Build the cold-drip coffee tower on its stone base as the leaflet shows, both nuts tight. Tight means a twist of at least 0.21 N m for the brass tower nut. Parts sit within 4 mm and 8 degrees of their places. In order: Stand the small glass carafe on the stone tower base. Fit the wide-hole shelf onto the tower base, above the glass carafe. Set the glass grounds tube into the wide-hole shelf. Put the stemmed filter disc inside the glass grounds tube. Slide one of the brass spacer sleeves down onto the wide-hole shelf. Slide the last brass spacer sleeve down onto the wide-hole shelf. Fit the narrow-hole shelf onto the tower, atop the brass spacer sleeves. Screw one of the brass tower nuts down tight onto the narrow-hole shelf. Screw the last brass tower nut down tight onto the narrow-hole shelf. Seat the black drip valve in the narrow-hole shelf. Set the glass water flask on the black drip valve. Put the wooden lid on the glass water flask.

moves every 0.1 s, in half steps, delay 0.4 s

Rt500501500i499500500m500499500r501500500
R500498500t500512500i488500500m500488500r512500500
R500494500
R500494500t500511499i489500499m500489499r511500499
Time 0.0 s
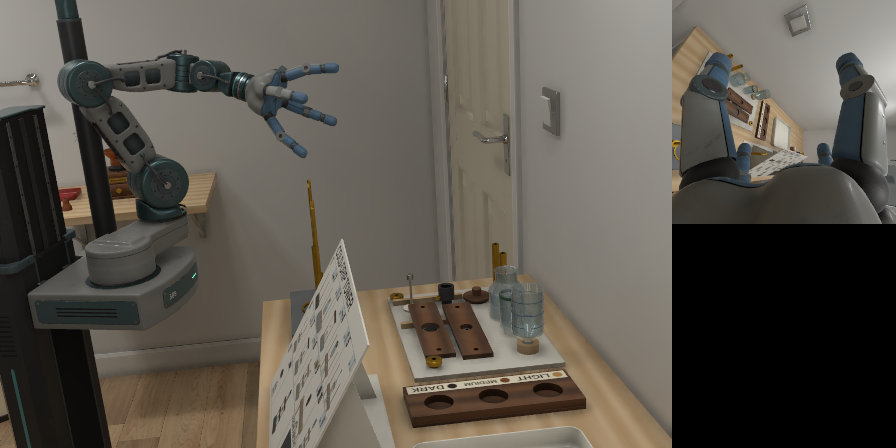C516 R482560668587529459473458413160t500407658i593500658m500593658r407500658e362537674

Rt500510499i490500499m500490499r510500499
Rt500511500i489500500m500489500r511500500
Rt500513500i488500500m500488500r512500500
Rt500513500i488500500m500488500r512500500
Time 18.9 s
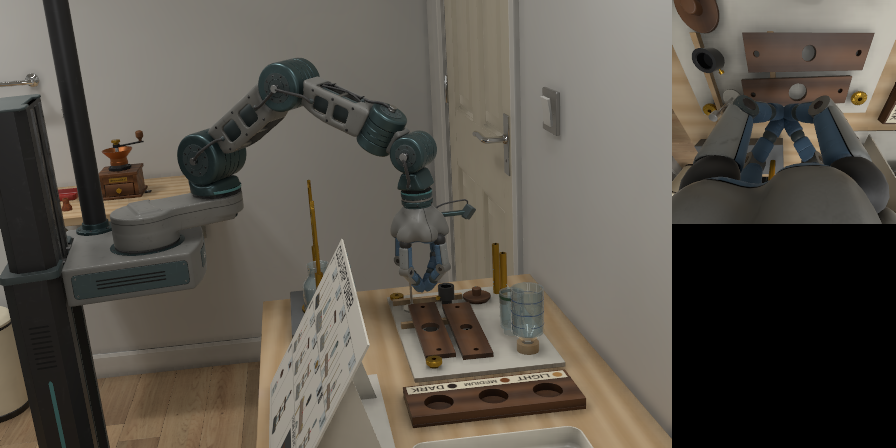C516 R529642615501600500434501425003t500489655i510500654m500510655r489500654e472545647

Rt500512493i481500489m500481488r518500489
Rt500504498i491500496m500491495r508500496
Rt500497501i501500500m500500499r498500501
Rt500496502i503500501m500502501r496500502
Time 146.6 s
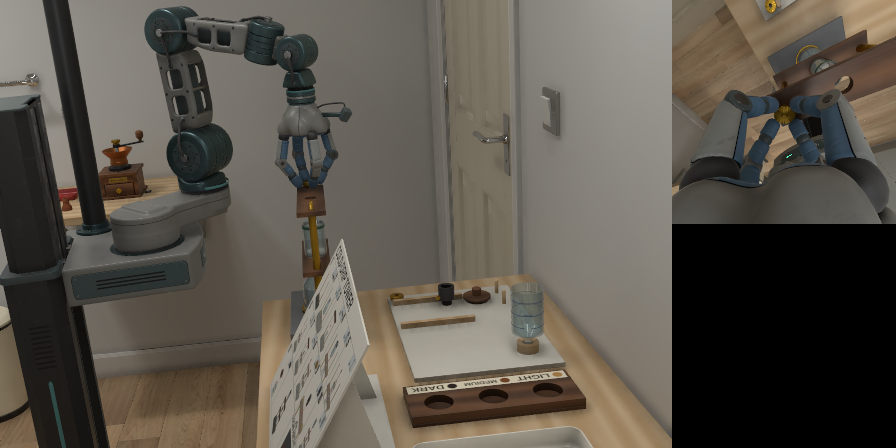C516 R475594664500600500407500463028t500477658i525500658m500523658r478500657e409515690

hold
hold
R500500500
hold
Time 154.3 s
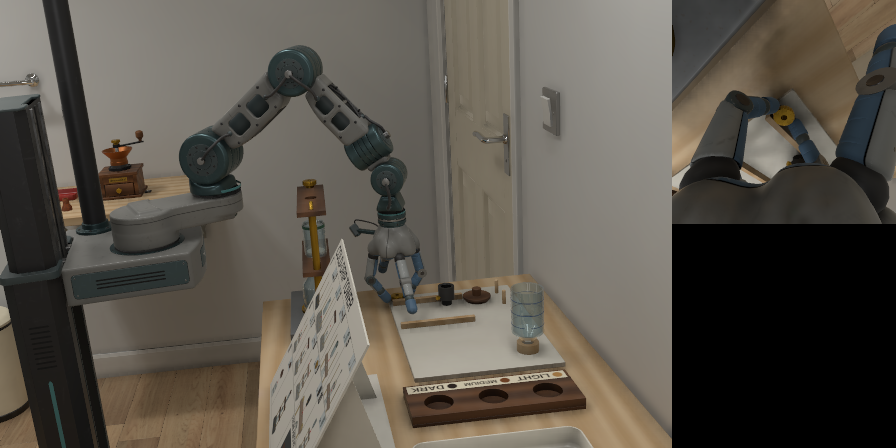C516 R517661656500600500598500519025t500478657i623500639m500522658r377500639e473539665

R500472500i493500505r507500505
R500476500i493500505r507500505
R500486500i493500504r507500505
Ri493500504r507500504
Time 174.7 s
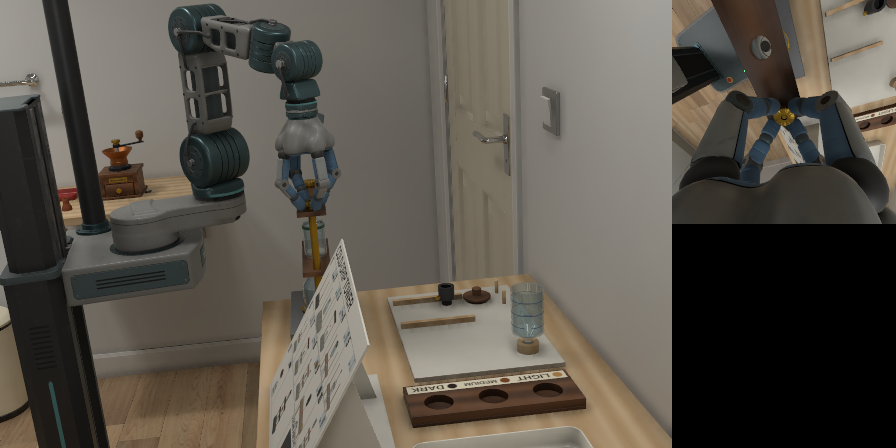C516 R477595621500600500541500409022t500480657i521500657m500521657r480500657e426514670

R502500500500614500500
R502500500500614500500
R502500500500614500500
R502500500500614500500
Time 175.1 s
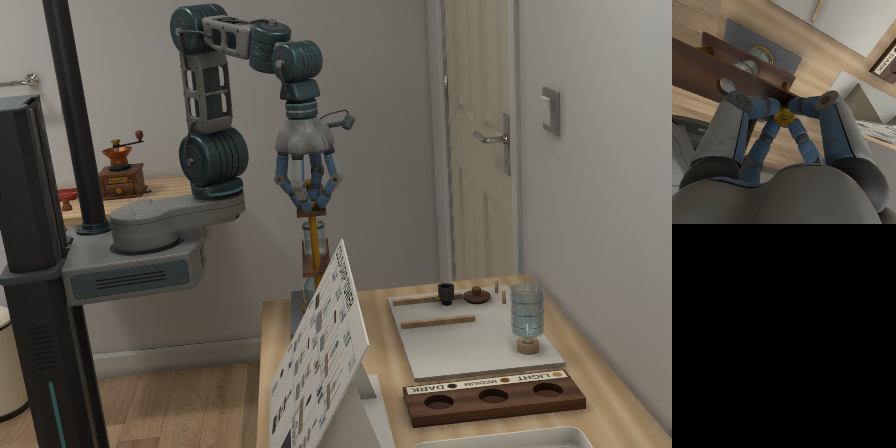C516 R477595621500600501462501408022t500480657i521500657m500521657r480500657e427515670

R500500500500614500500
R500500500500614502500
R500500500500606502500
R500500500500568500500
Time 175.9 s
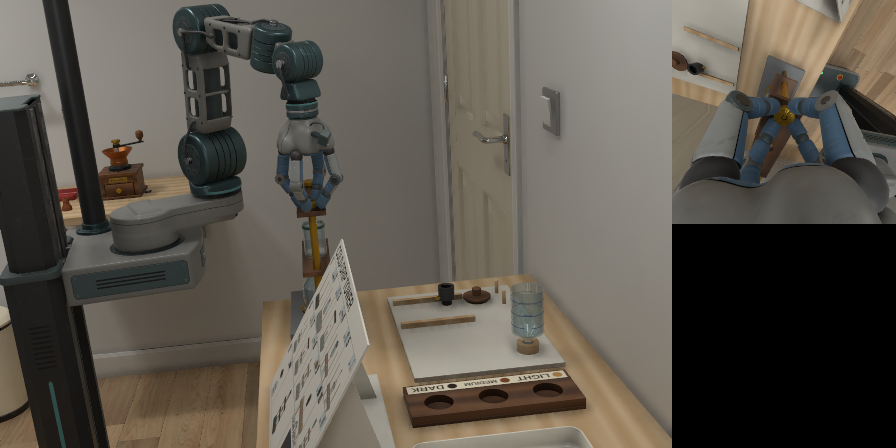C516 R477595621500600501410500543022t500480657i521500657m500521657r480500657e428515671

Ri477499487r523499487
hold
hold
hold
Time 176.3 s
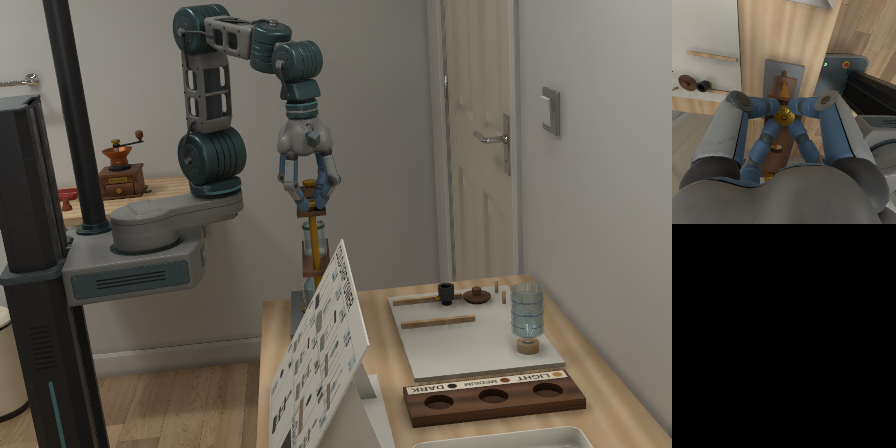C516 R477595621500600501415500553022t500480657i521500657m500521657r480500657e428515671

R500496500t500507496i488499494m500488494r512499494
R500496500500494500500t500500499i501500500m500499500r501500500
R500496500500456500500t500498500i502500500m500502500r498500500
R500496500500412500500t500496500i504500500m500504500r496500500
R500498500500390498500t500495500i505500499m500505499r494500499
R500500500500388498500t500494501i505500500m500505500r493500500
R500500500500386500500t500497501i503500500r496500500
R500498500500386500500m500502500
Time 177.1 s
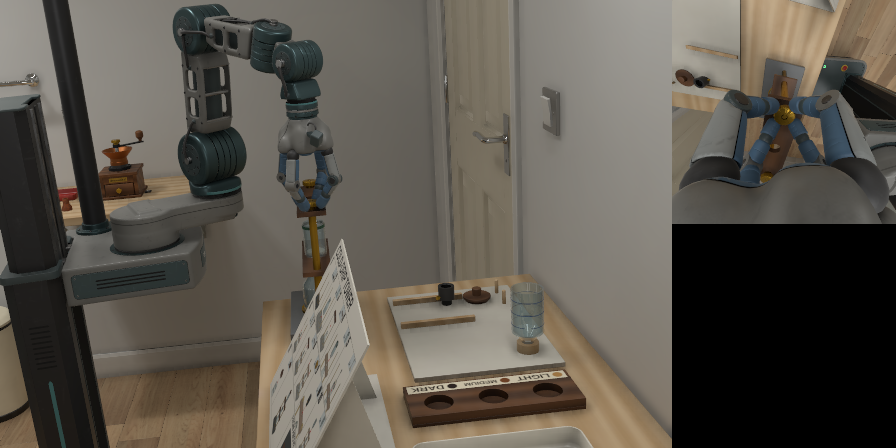C516 R477595621500600500410500543026t500478657i523500658m500522658r478500658e428515671

R500500500500386500500
R498500500500386500500e502500502
R500500498500386500500
R500500500500388500500
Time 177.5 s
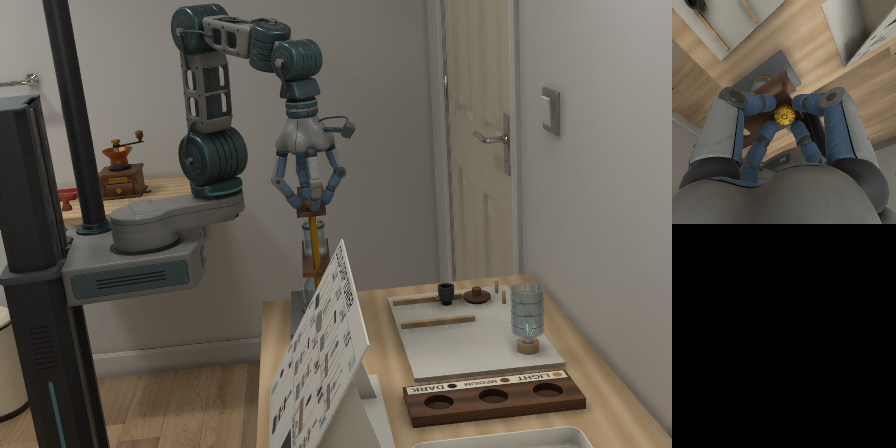C516 R477594621500600500406500465037t500472657i528500657m500528657r472500657e427515671

R500500498500388500500
R500500500502386500500
R500498500502386500500
R500498500500386500500
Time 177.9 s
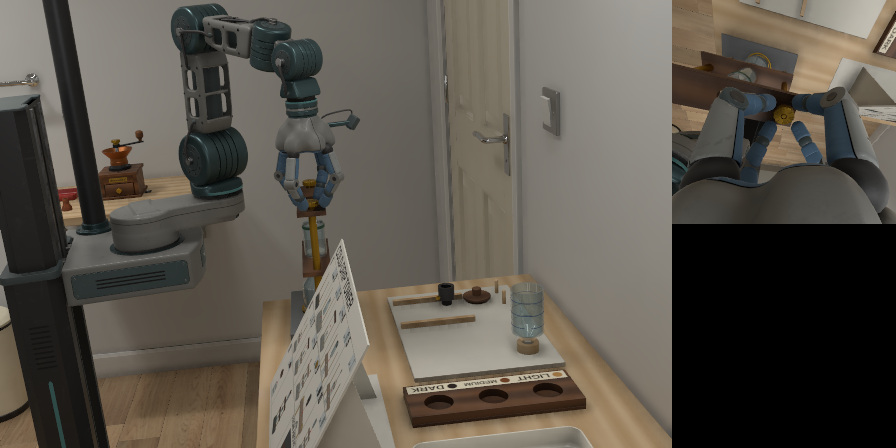C516 R477594621500600500462500407037t500472658i528500657m500528657r472500657e427515671

R500500500500386500500
R500500500500386500500
R500500500500386500500
R500500500500388500500
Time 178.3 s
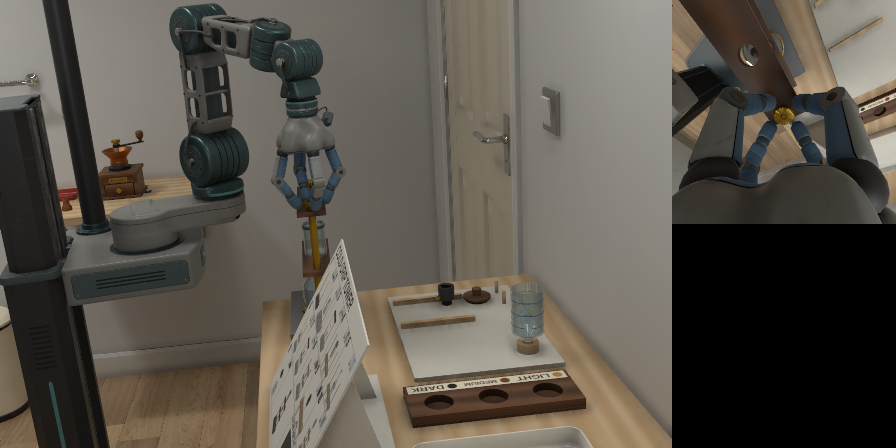C516 R477594621500600501542500409037t500472658i528500657m500528657r472500657e427514670

R500498500500388500500
R500498500500386500500e498500498
R498500500502386500500
R500500502500386500500
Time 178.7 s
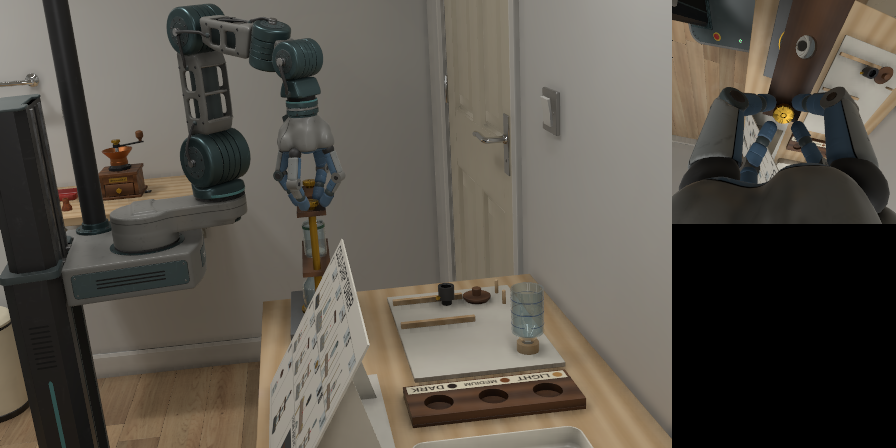C516 R477594621500600500595500469037t500472658i528500657m500528657r472500657e425514669

R500500500500386500500
R500498500500388500500
R500500500500388500500
R500500500500386498500
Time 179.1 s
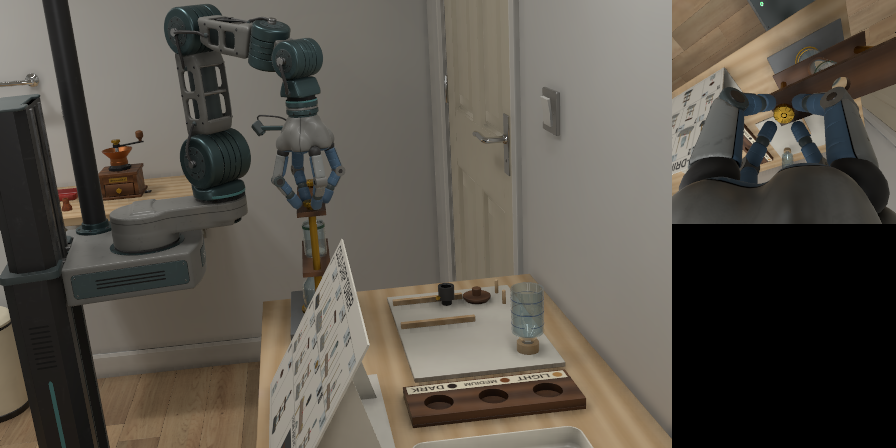C516 R477594621500600500588500548037t500472658i528500657m500528657r472500657e424514668

R500498500502386498500
R500498500500394500500e492502490
R500500500500432500500
R500500500500474500500
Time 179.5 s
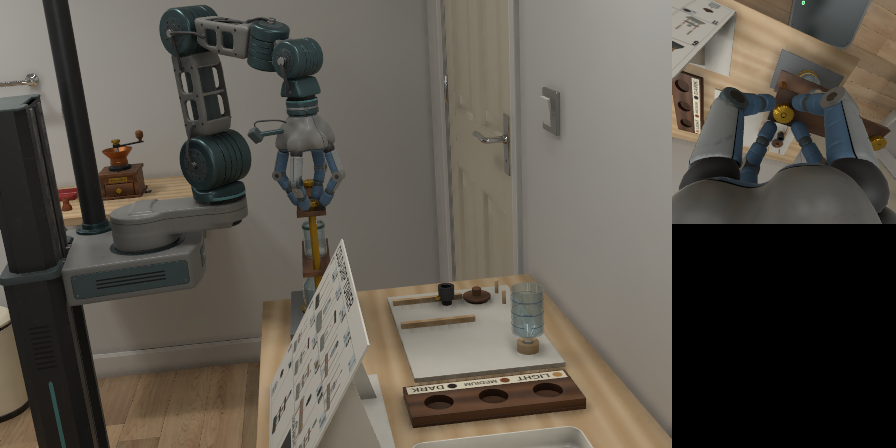C516 R477594621500600500525500597037t500472658i528500657m500528657r472500657e422515666

R500500500500496500500
hold
R500500500
Rt500505500i496500500m500496500r505500500
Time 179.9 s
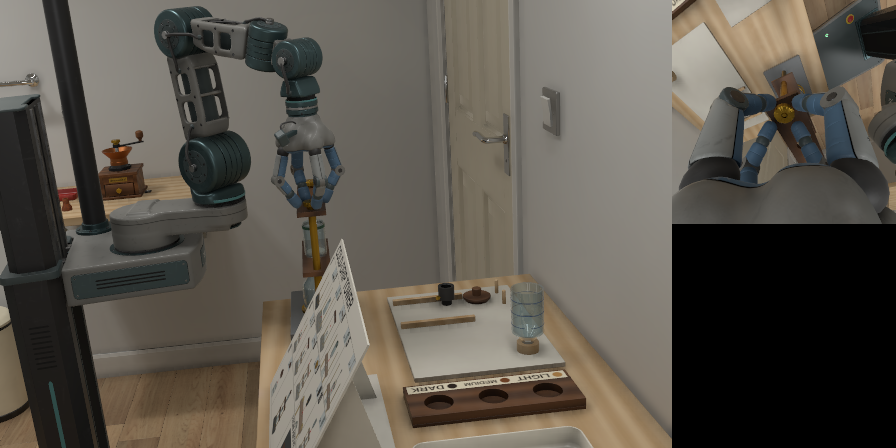C516 R477594621500600500457500590037t500472658i528500657m500528657r472500657e420515663

R500502498
R500506500t500505500i496500500m500496500
R500506500t500505500i496500500m500496500r505500500
R500504500500524500500t500505500i496500500m500496500r505500500
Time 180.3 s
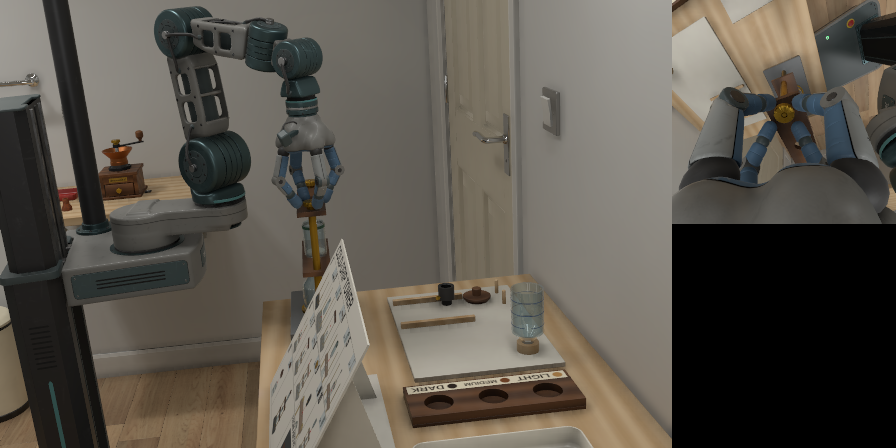C516 R477594621500600500455500590037t500472658i528500657m500528657r472500657e420515663

R500502500500568500500t500501500i496500500m500496500r505500500
R500502502500600500500t500503498i497500498m500496498r504500498
R500502502500612500500t500509495i488500494m500487494r513500493
R500502502500614502500t500516492i479500489m500479489r521500488
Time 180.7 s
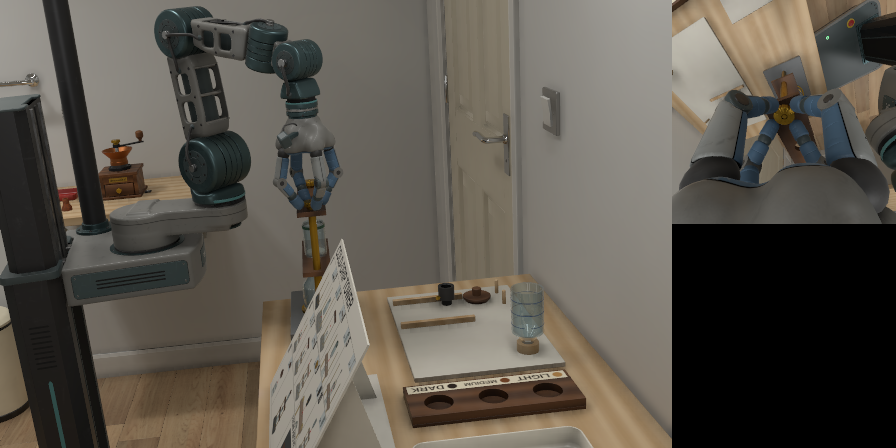C516 R477595621500600500456500590027t500478658i524500657m500524657r477500657e421515663

R500500502500614502500t500517492i477500488m500477488r523500487
R500500502500614500500
R500500502500614500500
R500500502500614500500
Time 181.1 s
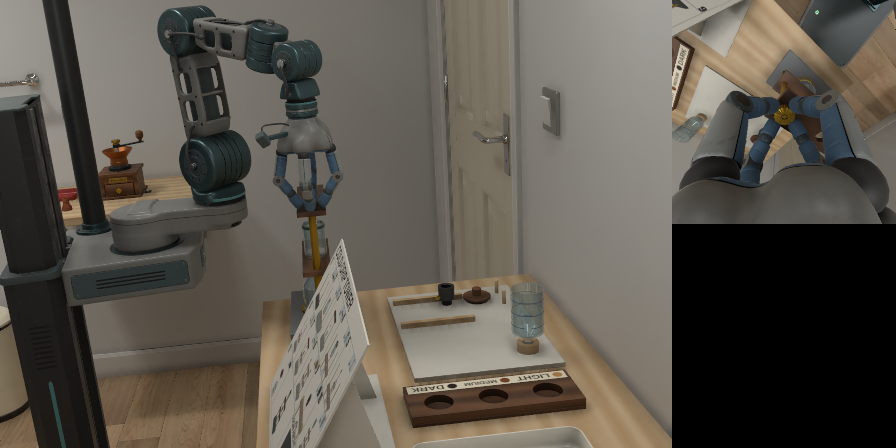C516 R477595621501600500515500599024t500479657i522500657m500522657r479500657e422515665

R502500502500614500500
R502500502500614500500
R502500500500614500500
R502500500500614500500
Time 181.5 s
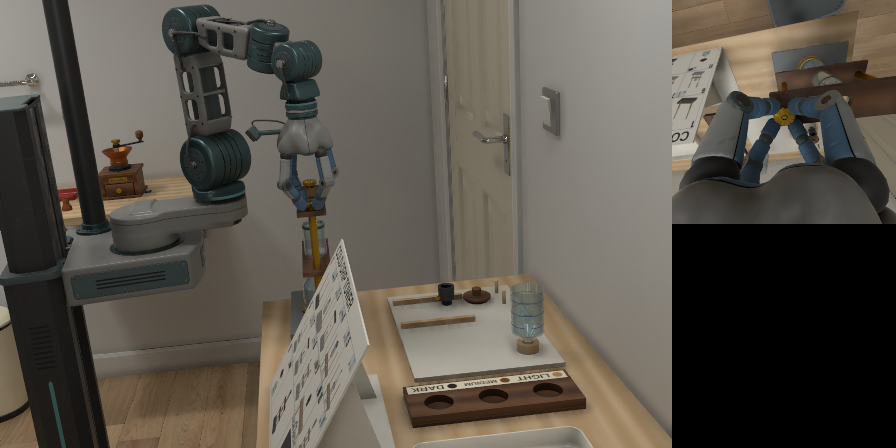C516 R477595621500600500583500556022t500480657i521500657m500521657r480500657e424515667

R502500500500614500500
R502500500500614500500
R502500500500614500500
R502500500500614500500
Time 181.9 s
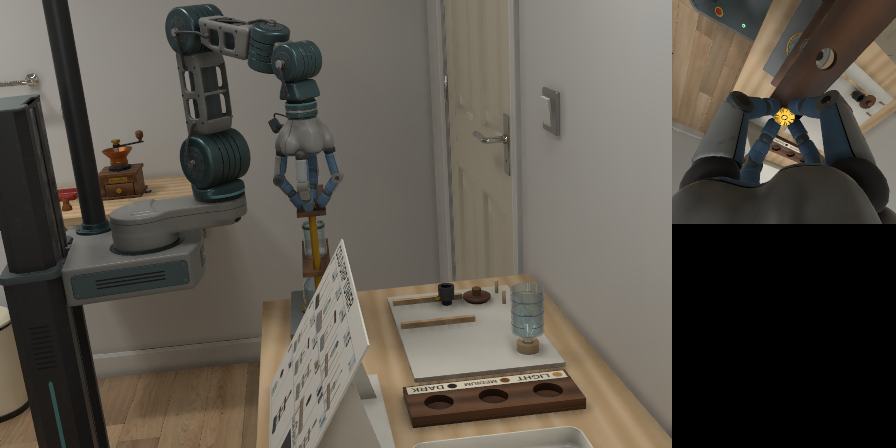C516 R477595621500600500597500477022t500480657i521500656m500521657r480500657e425514669

R502500500500612500500
R502500500500612500500
R502500500500614500500
R502500500500614500500
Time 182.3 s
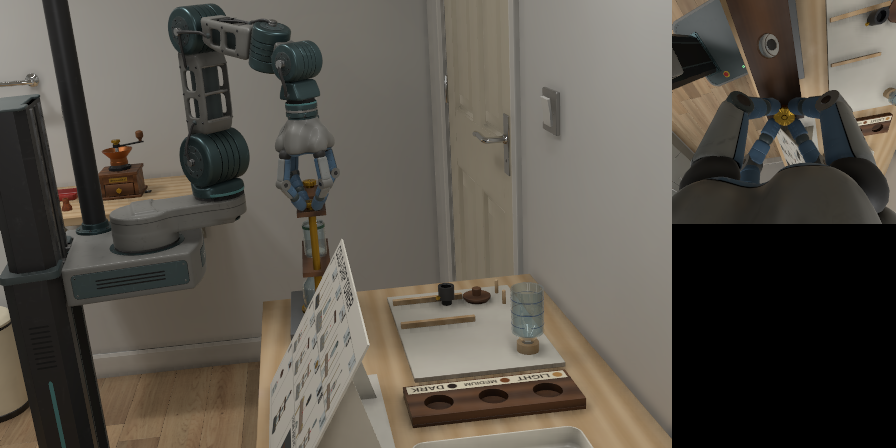C516 R477595621500600500550500413022t500480657i521500656m500521657r480500657e426514670

R502500500500614500500
R500500500500614500500
R500500498500614500500
R500500500500614500500
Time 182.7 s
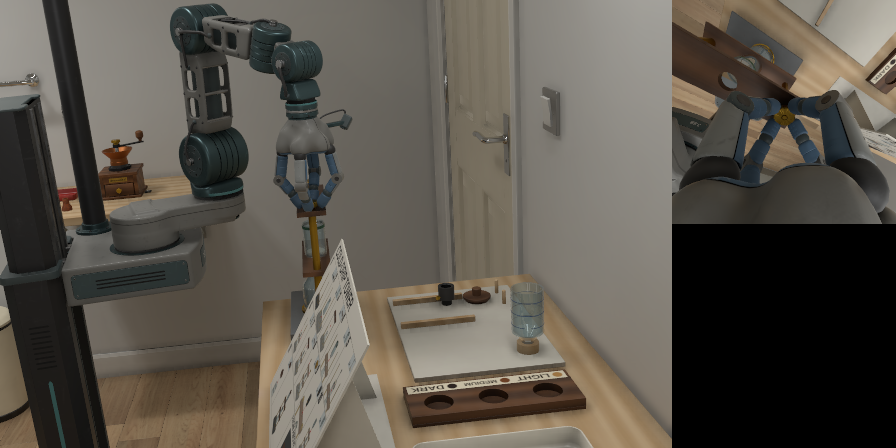C516 R477595621500600500471500404022t500480657i521500656m500521657r480500657e427515670

R500500500500614502500
R500500500500614502500
R500500500500614500500
R500500500500590500500
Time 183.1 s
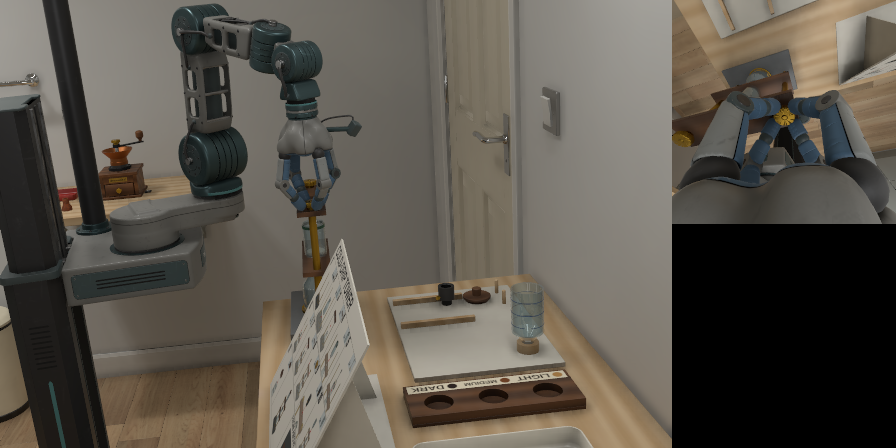C516 R477595621500600501410501456022t500480657i521500656m500521657r480500657e427515671

R500500500500546500500
hold
Rt500513494i482499491m500481490r519499490
Rt500511495i485499493m500485492r516499492
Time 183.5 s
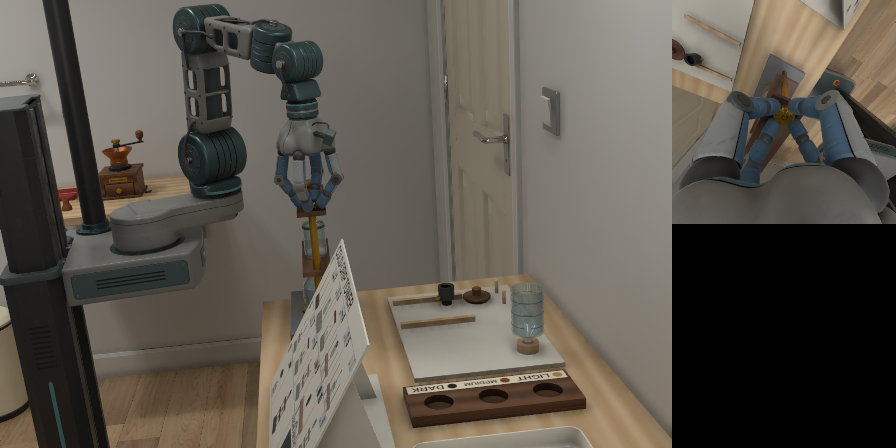C516 R477595621500600501406500535022t500480657i521500657m500521657r480500657e428515671

Ri485499493r516499492
Ri485499493r516499492
Ri485499492r516499492
R500502500
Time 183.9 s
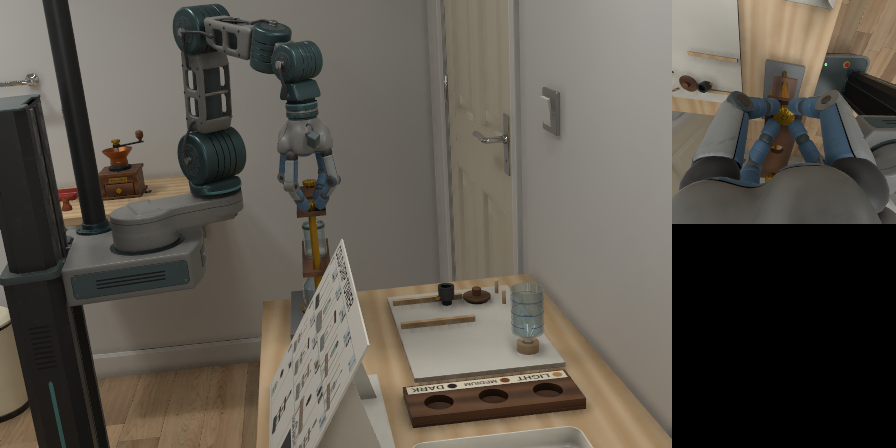C516 R477595621500600500416500554023t500480657i521500657m500522657r480500657e428515671

Ri485499492r516499492
Ri485499493r516499492
Rt500512494i482499492m500482491r518499491
Rt500514493i480499490m500480489r520499489
Rt500511495i484499492m500484492r516499492
R500500500t500504499i495500498m500494498r506500498
R500500500500492500500t500499500i501500500m500501500r499500500
R500500500500456500500t500497500i503500500m500503500r497500500
R500500500500414500500t500495500i505500500m500505500r495500500
R500500500500392500500
R498500500500386500500t500496500
R500500500500386500500i501500500m500501500r498500500
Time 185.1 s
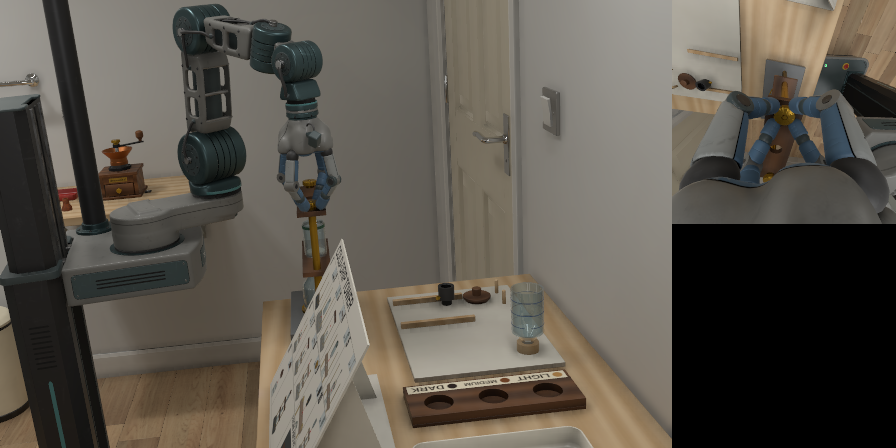C516 R477595621500600500413500549025t500479658i523500657m500523657r478500657e428515671

R500498500500386500500t500498500r498500500
R500498500500388498500i501500500
R500500500500388498500m500501500e502500502
R500500500500386500500
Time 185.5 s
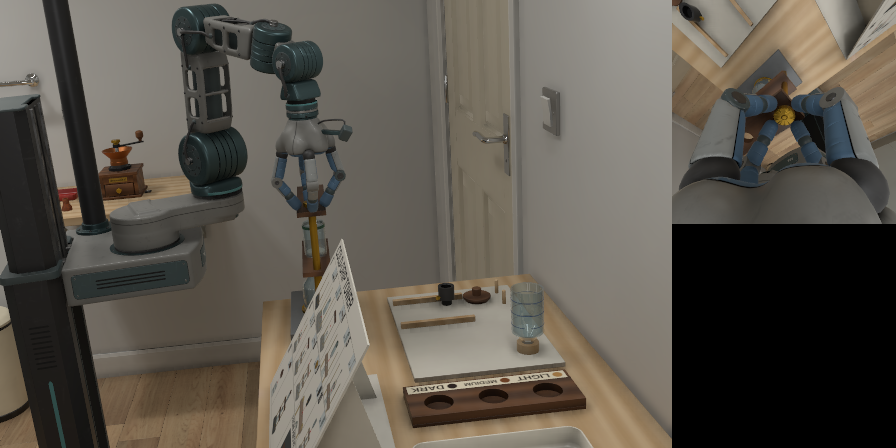C516 R477595621500600500403500475034t500474657i527500657m500527657r474500657e428515671

R500500502500386500500
R500500500500388500500
R500500498500388500500
R500500500500386500500
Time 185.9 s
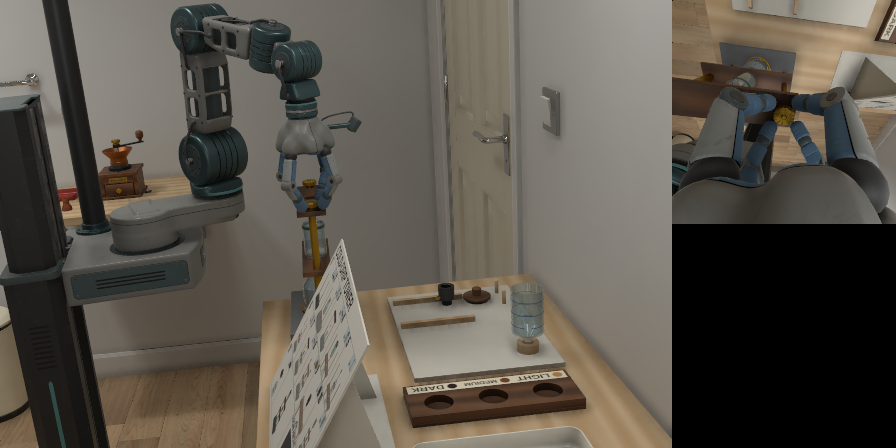C516 R477595621501600500452500412036t500472657i528500657m500528657r472500657e427515671

R500500500500386500500
R500500500500386500500
R500498500500388500500
R500498500500388500500
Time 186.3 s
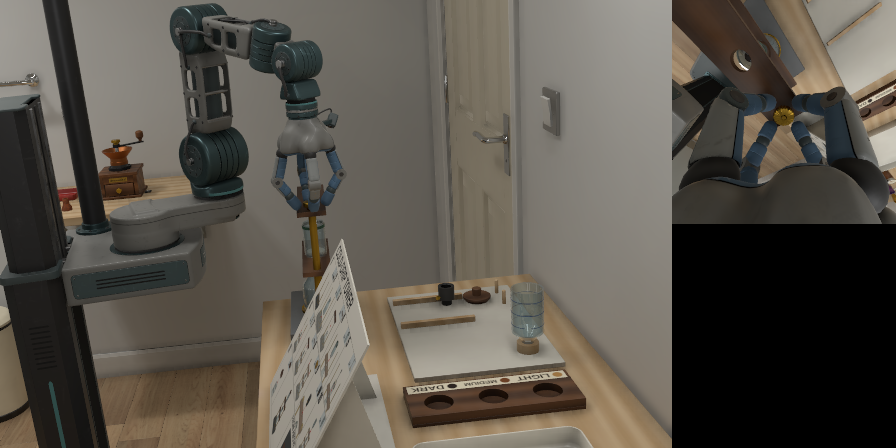C516 R477595621500600500531500405037t500472657i528500657m500528657r472500657e427514670

R500500500500386500500
R500500500500386500500
R500500498500388500500
R500500500500388500500e498502496
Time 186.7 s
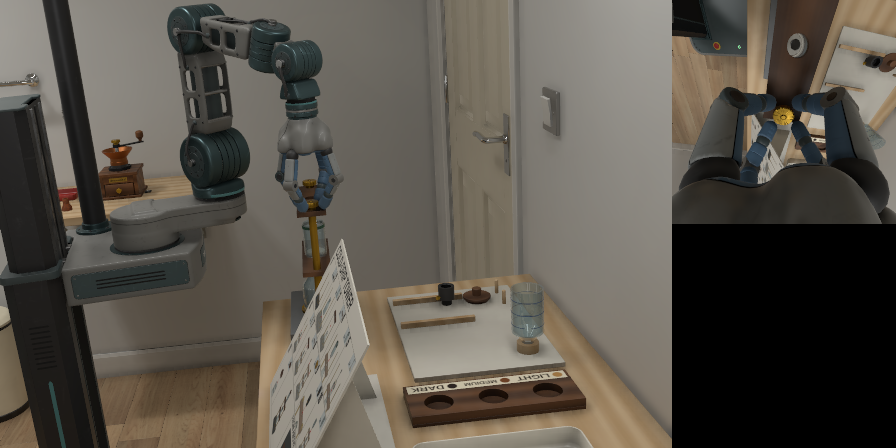C516 R477595621501600500590500457037t500472657i528500657m500528657r472500657e426514670

R500500500500386500500
R500500502500386500500
R500500500500388500500
R500500498500388500500
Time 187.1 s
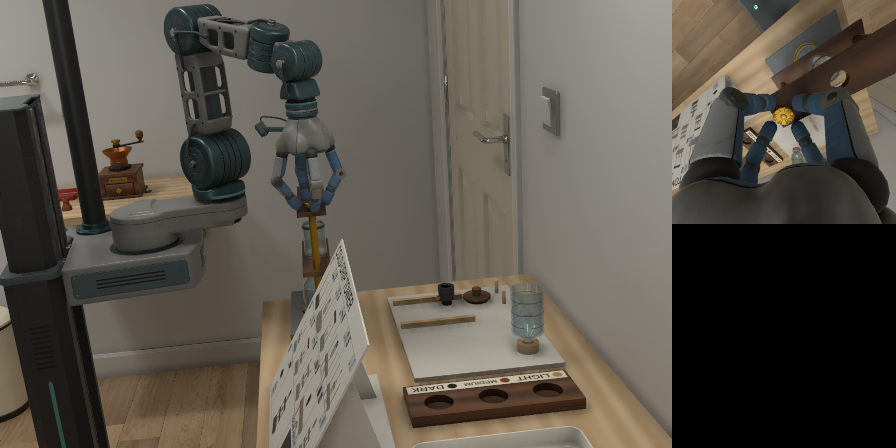C516 R477595621500600500593500537037t500472657i528500657m500528657r472500657e424514668

R500498500500386500500
R500498500500386500500
R500500500500394500500
R500502500500432500500
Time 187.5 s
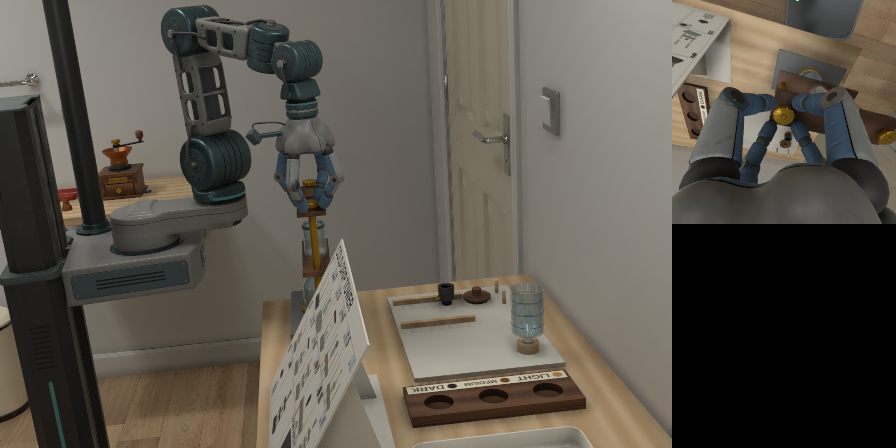C516 R477595621500600500537500593037t500472657i528500657m500528657r472500657e423515666

hold
R498502500e504498506
R500504500
R500502500
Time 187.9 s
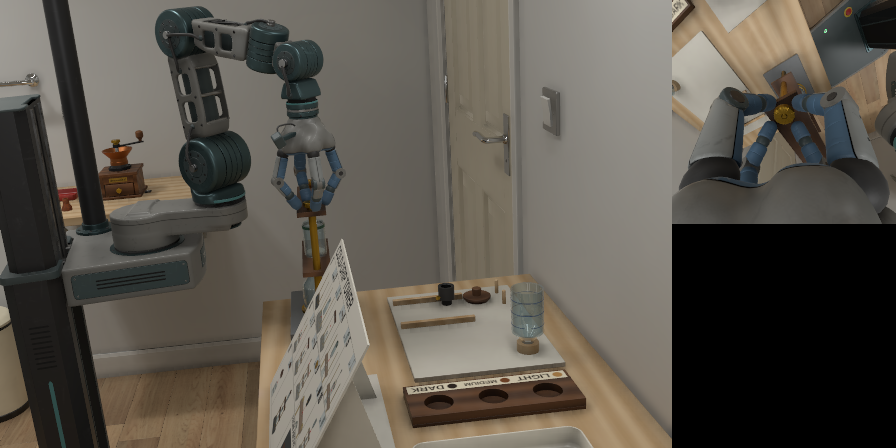C516 R477595621500600500462500592037t500472657i528500657m500528657r472500657e421515663

hold
hold
hold
Rt500505500i496500500m500496500r505500500
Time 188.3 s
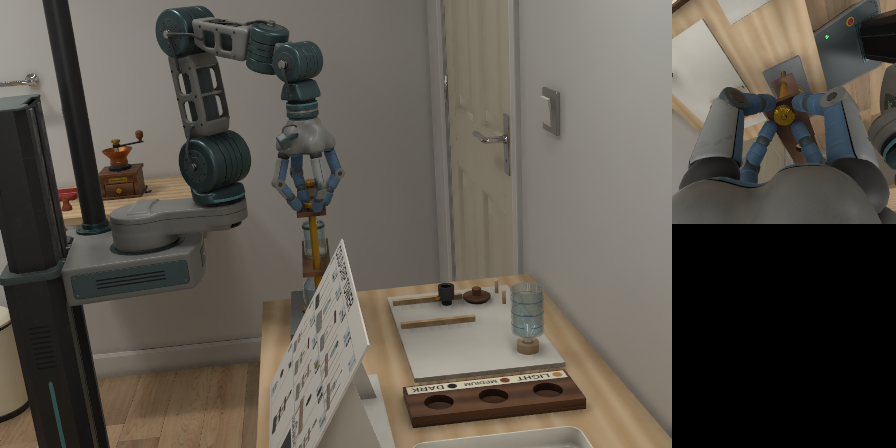C516 R477595621500600500457500591037t500472657i528500657m500528657r472500657e421515664

hold
Rt500505500r505500500
Rt500505500i496500500m500496500r505500500
Rt500501500i496500501m500496501r505500500
Rr500500499
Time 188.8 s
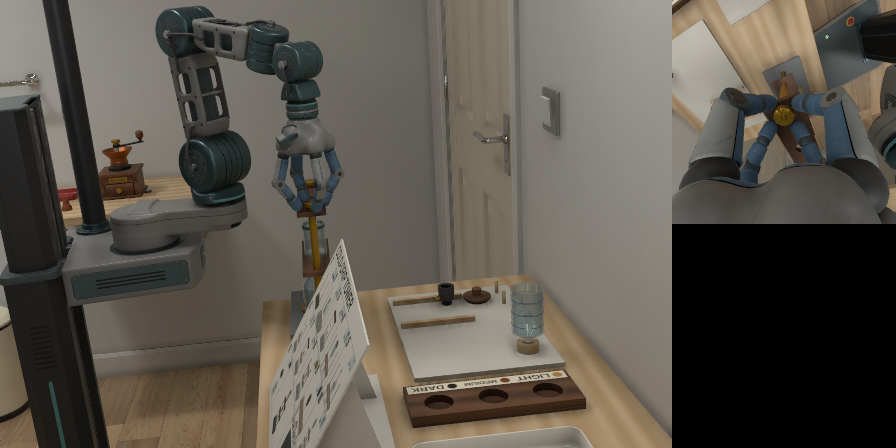C516 R477595621500600500458500591033t500475658i526500657m500527657r474500657e421515664

Rt500504498i497500498m500497498r505500497
R500500500t500511495i488500493m500488493r514500493
Rt500514494i484500491m500484491r519500491
hold
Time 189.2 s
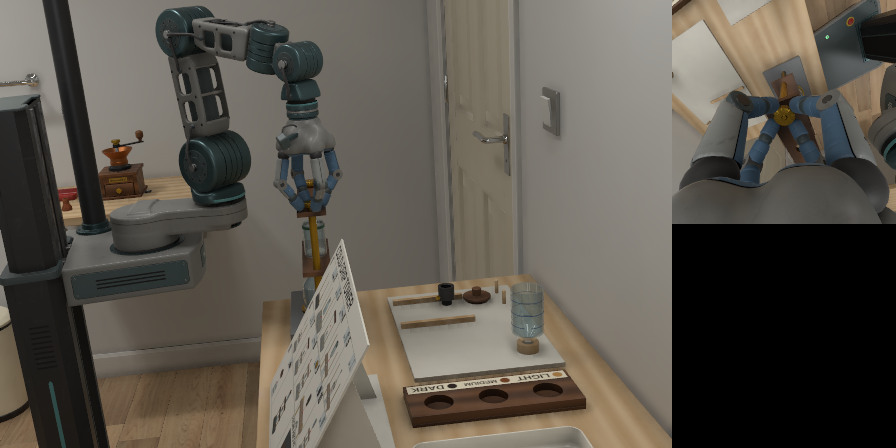C516 R477595621500600500458500591027t500478658i523500658m500523658r478500658e421515664

R500498500500506500500t500511495r517500492
R500498500500544500500
R500498500500584500500
R500498502500606500500t500512495i484500492m500484492r518500492
R500498502500610500500t500513493i481500490m500481490r520500490
